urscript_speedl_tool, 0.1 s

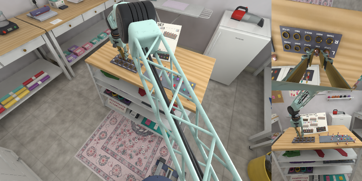R -102 727 931, 13 97 21, -86 0 51, 27. Camera 777, 0 80 60, 100 0 0

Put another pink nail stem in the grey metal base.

speedl(in_tool([-0.049, -0.052, -0.153, 0.00, 0.00, 0.00]), a=5)
rq_move(212)
